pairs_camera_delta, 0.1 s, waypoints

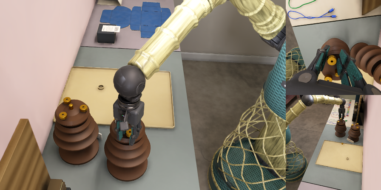R -49 129 881, -5 72 69, -90 -33 27, 33. Base. Camera 1765, 5 -72 -69

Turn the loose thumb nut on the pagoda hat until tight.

position x=+4 y=+1 z=-1 rotation rx=+0.7 ry=-11.7 rz=-11.6 | base forward=+0 left=+0 turn_left=+0.0
